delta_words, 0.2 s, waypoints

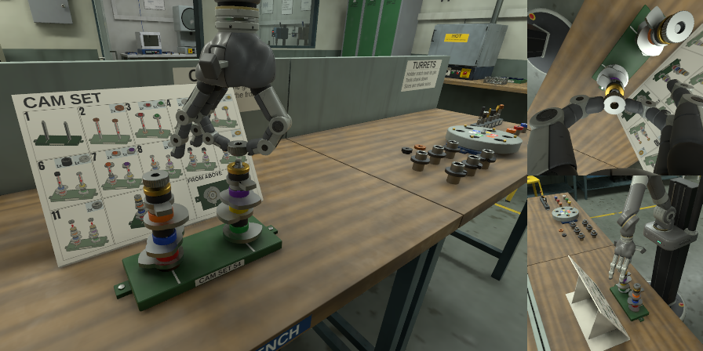R -38 168 453, -1 100 1, -94 -1 33, 28, tips 0 -28 157, 30 95 176, 0 24 160, -30 96 176. Camera 362, 1 43 90, 100 -3 0

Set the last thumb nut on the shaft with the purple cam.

R right 1 down 6 away 1 tipaway 1 close 15t500506497i500500500m500489496r500500500
